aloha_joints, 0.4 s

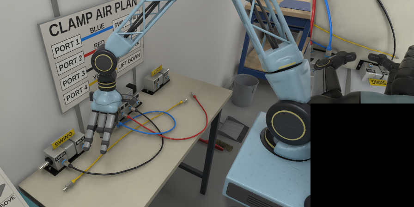R joints 15 33 39 113 -17 41 -77, 617 206 85, -5 14 -99, -33 93 15, 30, tips 0 -28 157, 30 125 157, 0 26 160, -30 122 160. Torso joints 473. Camera 90 716 726, 44 -68 -58, -84 -54 0
[0.256, 0.574, 0.683, 1.976, -0.304, 0.719, -1.337, 0.20, 0.000, -0.028, 0.157, 0.030, 0.125, 0.157, 0.000, 0.026, 0.160, -0.030, 0.122, 0.160, 0.473]

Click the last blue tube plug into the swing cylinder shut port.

[0.486, 0.561, 0.751, 2.036, -0.384, 0.759, -1.662, 0.20, 0.000, -0.028, 0.158, 0.030, 0.124, 0.158, 0.000, 0.026, 0.160, -0.030, 0.126, 0.156, 0.473]
